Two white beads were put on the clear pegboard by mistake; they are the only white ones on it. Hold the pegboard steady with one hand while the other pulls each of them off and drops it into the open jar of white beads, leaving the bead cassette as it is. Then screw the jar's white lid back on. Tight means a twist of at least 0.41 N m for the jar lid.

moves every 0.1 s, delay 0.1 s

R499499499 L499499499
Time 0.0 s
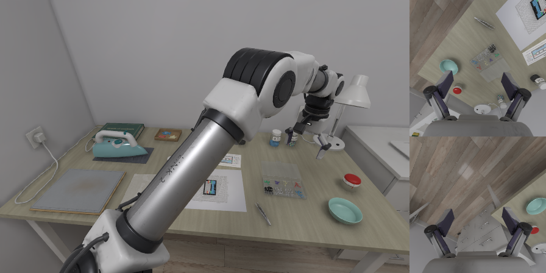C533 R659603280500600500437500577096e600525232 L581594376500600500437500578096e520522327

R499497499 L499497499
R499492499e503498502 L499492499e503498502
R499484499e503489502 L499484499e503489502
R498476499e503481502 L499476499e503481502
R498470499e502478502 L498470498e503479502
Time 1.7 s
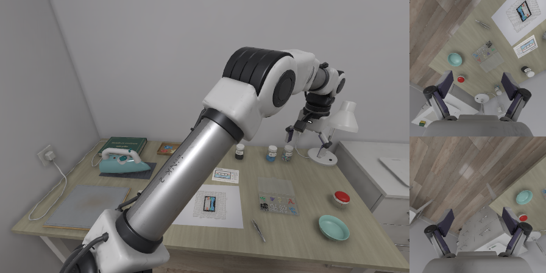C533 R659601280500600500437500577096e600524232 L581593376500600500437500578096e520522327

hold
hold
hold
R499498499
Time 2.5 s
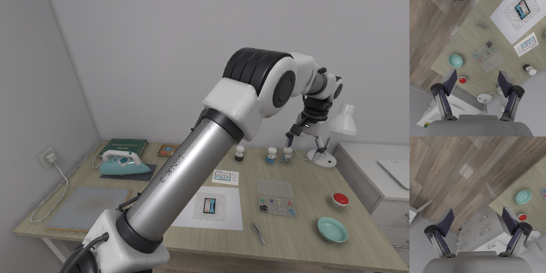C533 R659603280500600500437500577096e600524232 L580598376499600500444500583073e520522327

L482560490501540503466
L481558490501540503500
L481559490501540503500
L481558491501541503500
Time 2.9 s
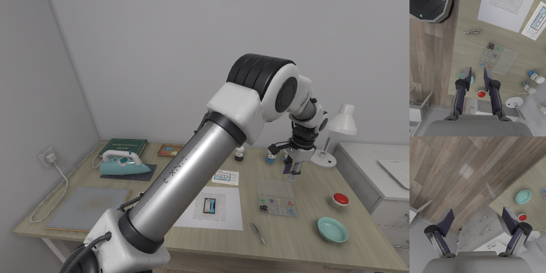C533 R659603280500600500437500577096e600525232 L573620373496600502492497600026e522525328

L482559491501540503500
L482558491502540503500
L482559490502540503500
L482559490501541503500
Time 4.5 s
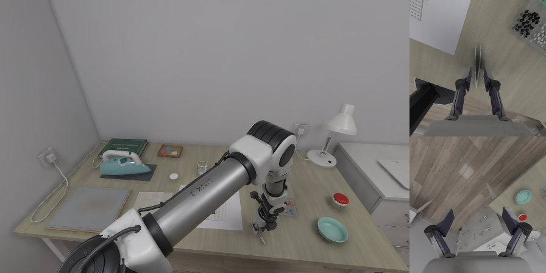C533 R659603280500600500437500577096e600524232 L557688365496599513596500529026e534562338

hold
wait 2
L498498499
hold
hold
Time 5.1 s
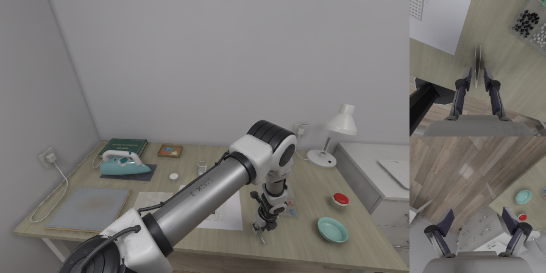C533 R659603280500600500437500577096e600524232 L557688365496599513596500529026e534561338

hold
L500506499
L500512498
L500515498500501500500
L500512498
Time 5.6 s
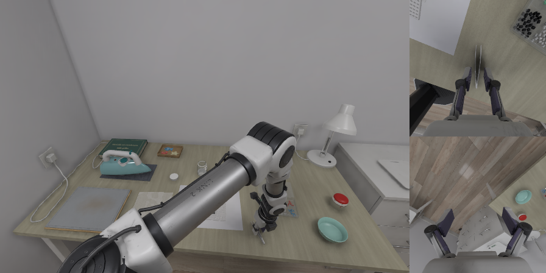C533 R659603280500600500437500577096e600524232 L557690365496599513596500529026e535563338

L500508499
L499506499
L499506499
L499508499
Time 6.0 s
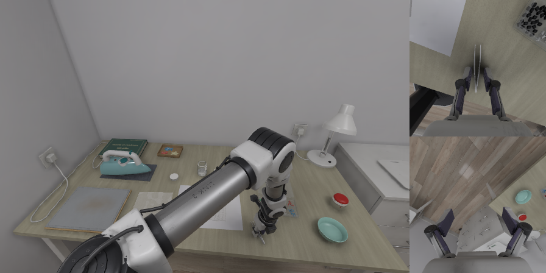C533 R659603280500600500437500577096e600525232 L557693365496599513596500528026e536566338

hold
hold
L499504499
L499500499500500500490
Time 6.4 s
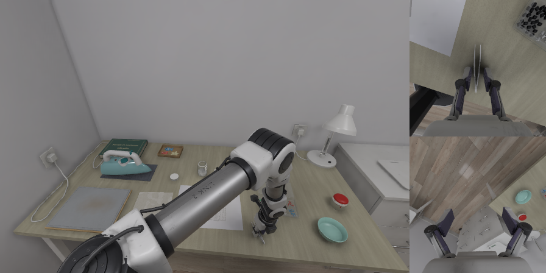C533 R659603280500600500437500577096e601525233 L558693365496599513596500528027e536567339

L499500499500500500490
L499499499500500500490
L498499498500500500490
hold
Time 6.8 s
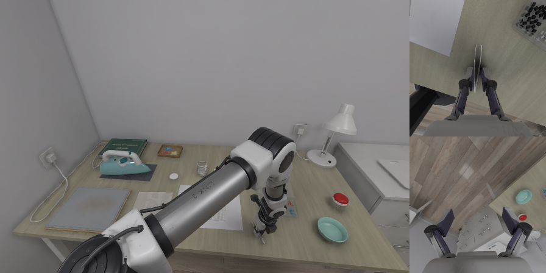C533 R659603280500600500437500578096e600525232 L557693364496599513596500528016e535566338

L498499499
hold
L499500500500500500497
hold
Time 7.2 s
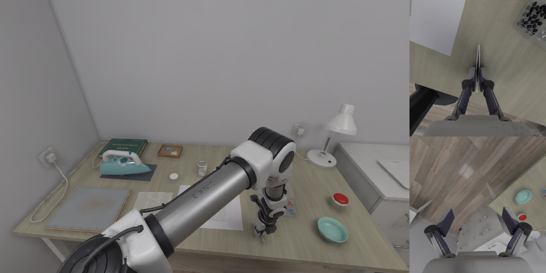C533 R659603280500600500437500577096e600524232 L557693364496599513596500528007e535566338

L499499499
hold
hold
L498489500
L495480502500501501500
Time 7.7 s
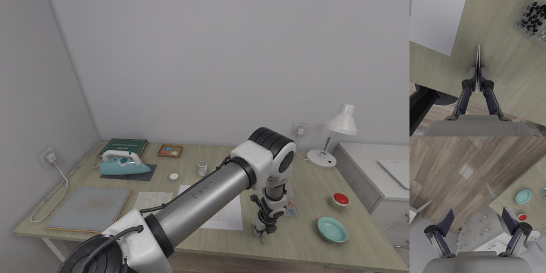C533 R659603280500600500437500577096e600524232 L557693364496599513596500528007e535566338

L481477509500505505500
L464484516499509511500
L452491523498511515500
L446494526498512517500
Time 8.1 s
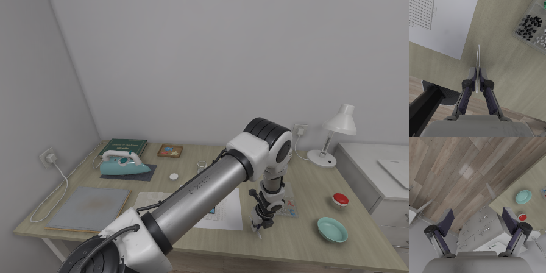C533 R659603280500600500437500577096e600524232 L551686367491599513597506523007e532560341

L444494527498513517500
L443494527499514517500
L444494526499514517500
L449496524499512516500
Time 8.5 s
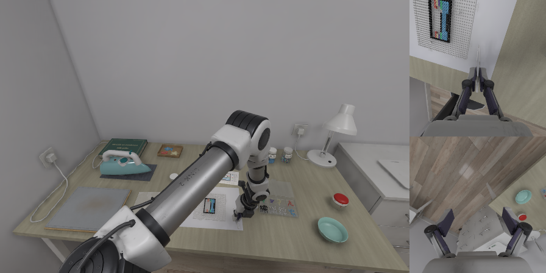C533 R659603280500600500437500577096e600524232 L532684377473595513596526507007e523560349

L463504518499509512500
L478511510500505508500
L491511503
hold
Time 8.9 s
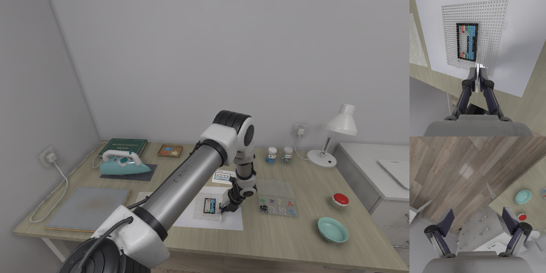C533 R659602280500600500437500577096e600524232 L517686385461591515591541494007e517563355

hold
hold
L499499499
L500501500
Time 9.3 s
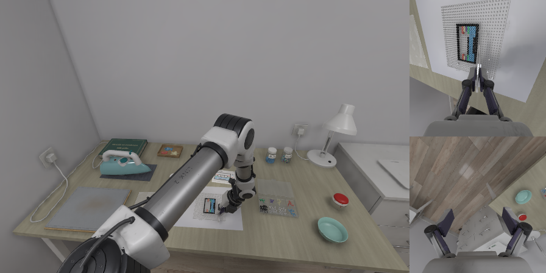C533 R659603280500600500437500577096e600524232 L517687385459590516590542494007e517565355

L501505501
L502507501
L502506501
L501505500
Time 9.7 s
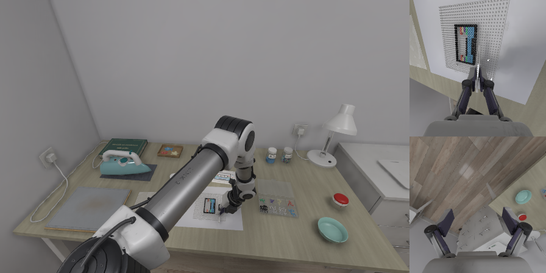C533 R659603280500600500437500577096e600524232 L517689386459590516590542494007e518567355

L500504500
L499503499
hold
hold
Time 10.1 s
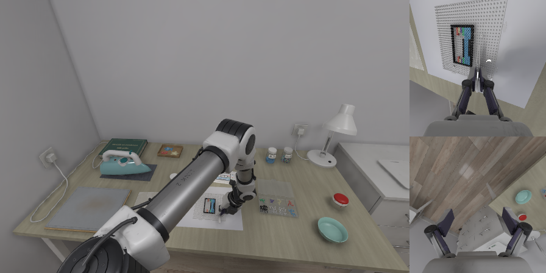C533 R659603280500600500437500577096e600524232 L518691386459590516590542494007e518569355

hold
L499501499
L499502499
hold
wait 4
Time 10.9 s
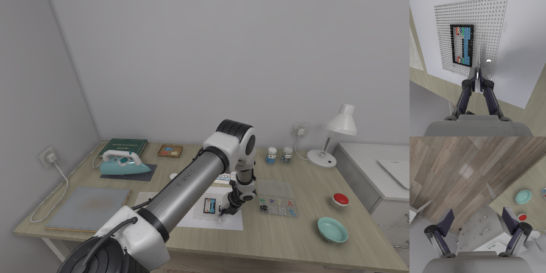C533 R659603280500600500437500577096e600525232 L518691386459590516591542494007e518569355

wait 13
L501501496
L504501493
L508501487
L510501483
L513501480
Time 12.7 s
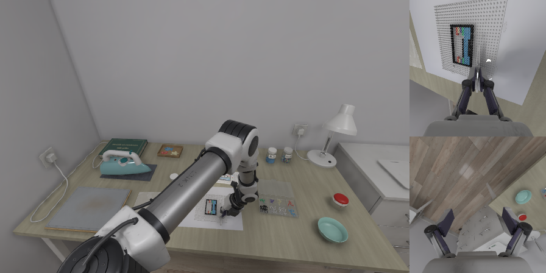C533 R659603280500600500437500577096e600525232 L520691383459590516590542494007e520569354

R498501500500501501460 L513501480
R488512506501505505460 L514501480
R477524514501511511460 L513501480
R469533519501514515460 L514501480
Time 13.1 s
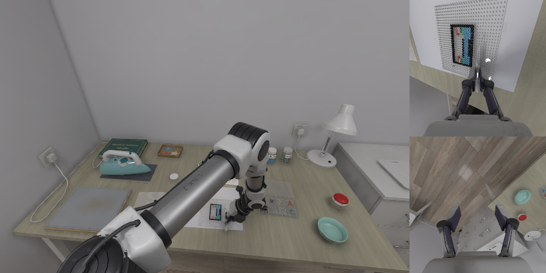C533 R657605282496600500440497580060e600525233 L525691377459590516590542494007e526568349

R467534520501515516460 L514501480
R467534520501515516460 L514501480
R467534519501516516500 L514501479
R467534520501516516500 L514501479
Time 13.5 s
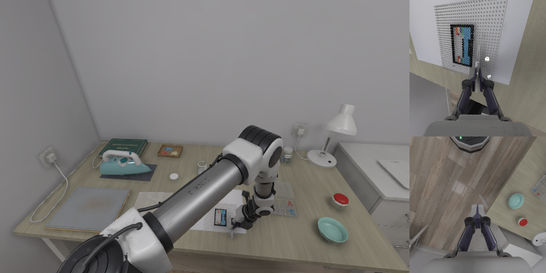C533 R645618289477597504458487590000e602533239 L530691369459590516590542494007e531568344

R468534520502515516500 L514501480
R468533520502515516500 L514501482
R468533520502515516500 L515501483
R467533520501516516500 L516501484
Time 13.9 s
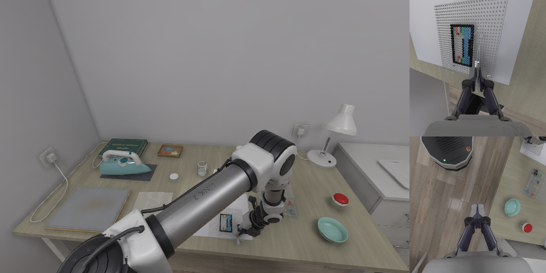C533 R633631297459591511480479596000e603542244 L536691363459590517590542494007e536568337

R468533520501516516500 L517501485
R468534520501516516500 L519501487
R468534520502516516500 L520501489
R468534520502516516500 L521501490
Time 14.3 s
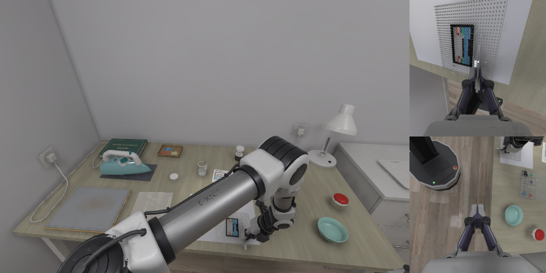C533 R622643305445581521504477597000e604552248 L542691358459590516590542494007e540568332

R468533520502516516500 L521501491
R468533521502515516500 L522501492
R469533521502515516500 L522501494
R469534521501516516500 L523501495
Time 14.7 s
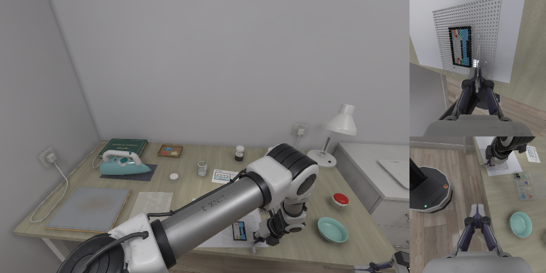C533 R610656313435568534527478594000e604564252 L550691355459590516590542494007e544570327

R469534521501516516500 L523501495
R469533521501516515500 L523501495
R468533520502516516500 L523501495
R469533520502516515500 L519501496
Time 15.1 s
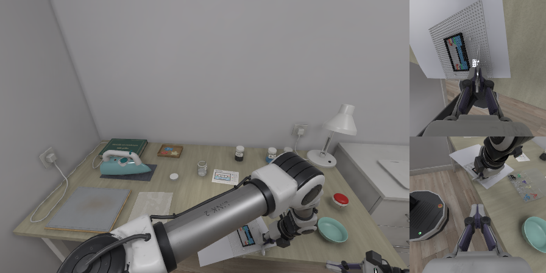C533 R599668321431554548549485586000e602578256 L559691353459590516590543494007e546574324

R469534520502516516500 L515501496
R470533521501516516500 L508501497
R471531519501515515500
R480521513501511510500
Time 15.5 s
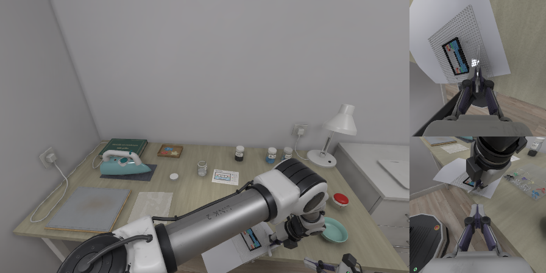C533 R588681329432539562566496575000e598593258 L564691352459590516590542494007e547577322

hold
hold
hold
hold
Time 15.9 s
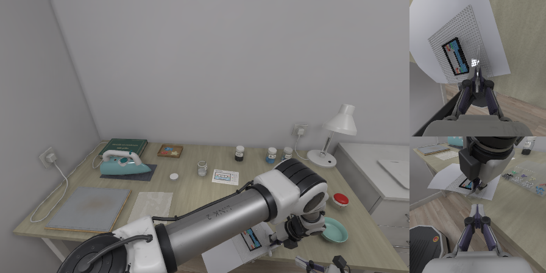C533 R584685332434534567572500570000e595601258 L564691352459590516590542494007e547577322

hold
R499499499
R498498499
hold
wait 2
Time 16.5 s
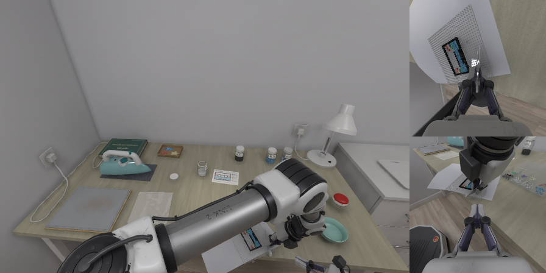C533 R584685332434534567572500570000e595600258 L564691352459590516590542494007e547577322

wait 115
L499492500
L498484500499500499504
L496480501495501497500
L493483502491502495500
L489488504486503492500
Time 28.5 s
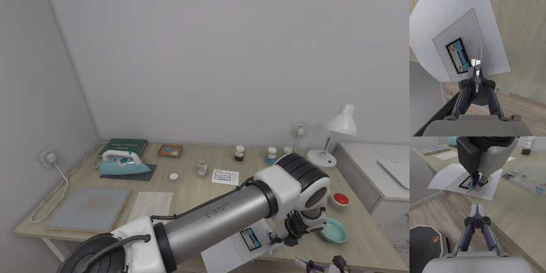C533 R584685332434534567572500570000e595600258 L564687352460591515591541493011e546572322

R498500500 L487492505483504491500
R490501508 L486493505481504490500
R481503518 L486493504481504490500
R475504524500499500500 L486493504481503489500
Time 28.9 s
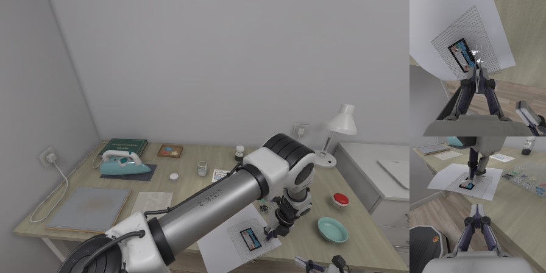C533 R583685332434534567572500570000e594601259 L560683354471596497594528482011e541565330

R474505525 L485493504481503489500
R474504524 L486494505482504489500
R474504524 L488495504483504490500
R480505519500500500500 L491501503488503493500
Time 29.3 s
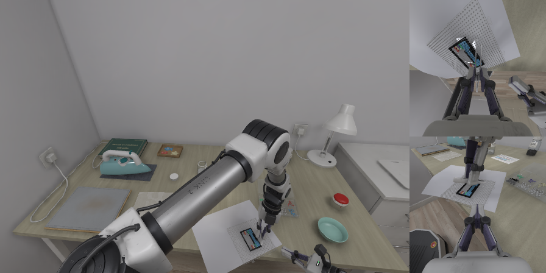C533 R574687342433535566571500571000e587607261 L555681356483595475596510473011e531562341

R485506513 L494506501492501497500
R493508505 L497507499497501499500
R497507501
R499506498
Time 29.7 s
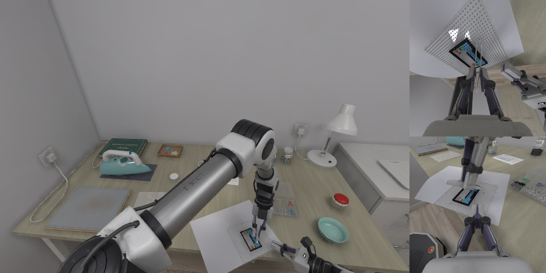C533 R568690348433535566570501571000e582614261 L552683357488592464595500470011e527566347

R499504498
hold
L500499499
hold
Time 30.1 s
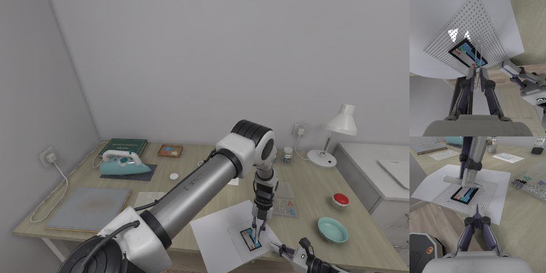C533 R568692349433534566570500571000e581619260 L552683357489593464595500469011e527566347

hold
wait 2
L501499498
hold
hold
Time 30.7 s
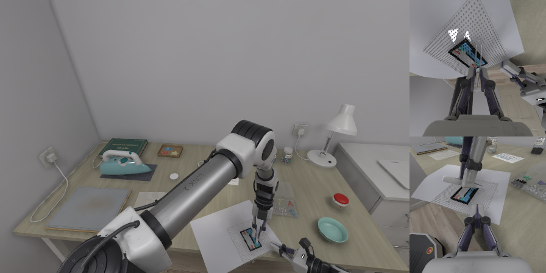C533 R568692349433534566571500571000e581619260 L553683357489593464595500469011e527566347

hold
R499501497 L499501500
L499504501
R499502497 L499505501
L500505501
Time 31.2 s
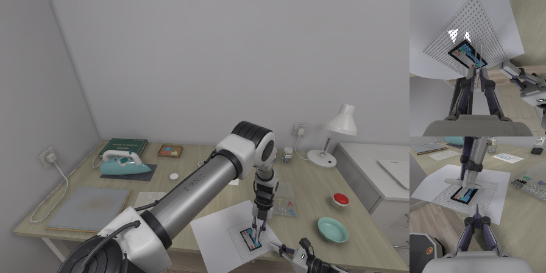C533 R568692349433534566571500571000e581620260 L553684357489593464595500469011e528567347

L500504500
L500503500
hold
L500500499
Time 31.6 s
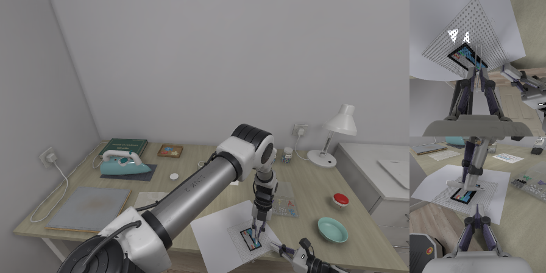C533 R568692349433534566571500571000e581620260 L553686358489593464595500469011e528569348

hold
hold
hold
L500499499500500500495
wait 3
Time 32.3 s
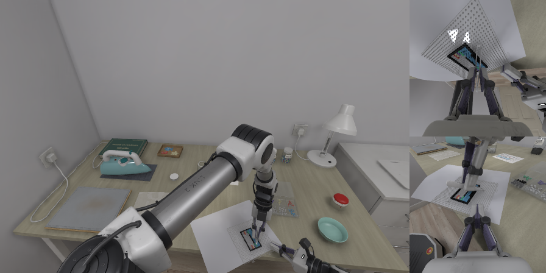C533 R568692349433534566571500571000e581620260 L553686358489593464595500469009e528569348

hold
L500499499500500500504
hold
L500497499
L500495499
L500493499
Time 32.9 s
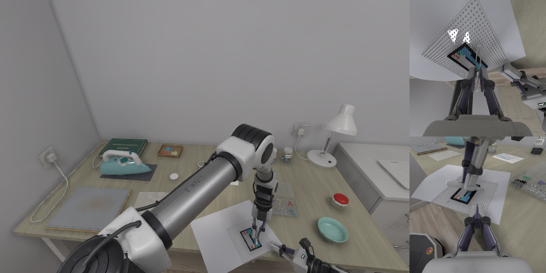C533 R568692349433534566571500571000e581620260 L553685358489593464595500470009e528569347

L500491499
L500488499
L499487499
L499490499
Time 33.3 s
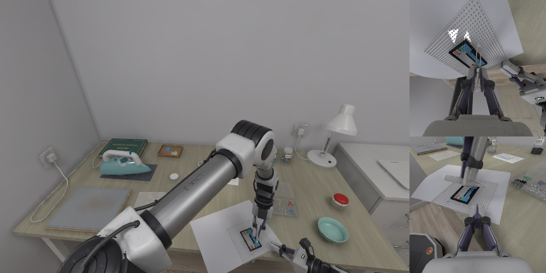C533 R568692349433534566571500571000e581620260 L553682358489593464595500469009e527566347

hold
hold
hold
L487494516508505508500
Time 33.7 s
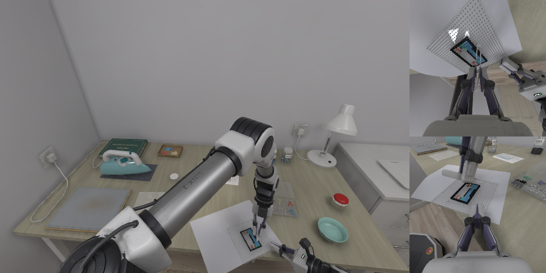C533 R568692349433534566571500571000e581620260 L552680358489593464595500470009e527564347

L473488533516510515500
L464483546521514520500
L462483548523515522500
L463483548523515523500
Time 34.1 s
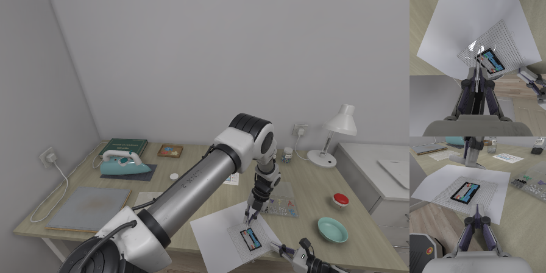C533 R568692349433534566571500571000e581620260 L543676370469594483589522460009e526561347

L463482548524515523500
L463482549524515523500
L463484549524515522500
L463487549523515522500
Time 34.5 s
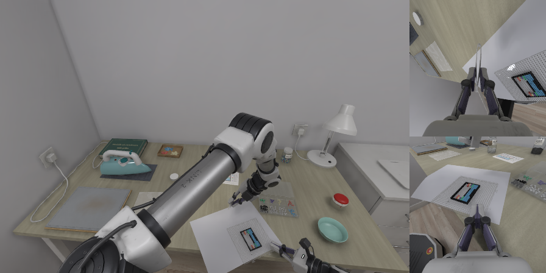C533 R568692349433534566571500571000e581620260 L529670388445582517570557457010e526561347

L463489549523515522500
L462492549524515523500
R499502497500500499500 L462494549524515522500
L462497550524515522500
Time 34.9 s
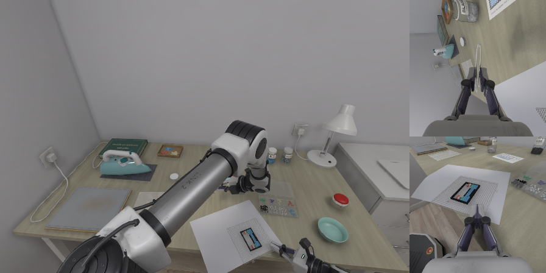C533 R568692349433534566571500571000e581620260 L515667406431555548544584467010e524568350

L463499550523515522500
L463501550523516523500
L463502550523516522500
L464502547521515520500
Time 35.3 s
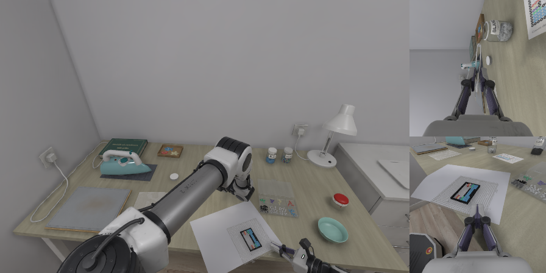C533 R568692349433534566570500571000e581620260 L502667425432519571514598488010e519584356

L466503543518513517500
L471503535512509512500
L478503526
L487501514502502502500
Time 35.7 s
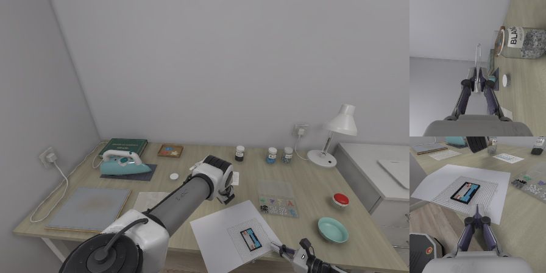C533 R569692349433534566570500571000e581620259 L490668441441491581495600507010e508604359

L495500505
hold
hold
hold
L500502500
